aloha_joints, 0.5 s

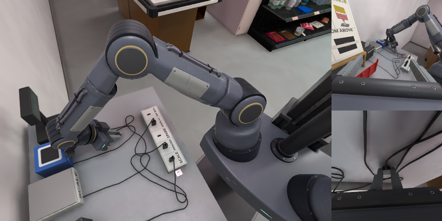R joints 31 48 -7 78 -28 78 -16, 344 -484 19, -58 3 -81, -5 -100 -1, 17. L joints 9 22 -7 112 66 77 55, 431 100 282, 13 -98 -16, -97 -15 17, 110. Torso joints 524. Base. Camera 451 -147 649, -44 -37 -82, -70 71 5
[0.152, 0.381, -0.124, 1.950, 1.154, 1.341, 0.952, 1.00, 0.538, 0.833, -0.124, 1.355, -0.497, 1.367, -0.276, 0.15, 0.524, 0.000, 0.000, 0.000]

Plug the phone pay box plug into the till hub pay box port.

[0.152, 0.382, -0.124, 1.950, 1.154, 1.341, 0.951, 1.00, 0.607, 0.581, -0.032, 1.500, -0.450, 1.300, -0.540, 0.00, 0.525, 0.000, 0.000, 0.000]
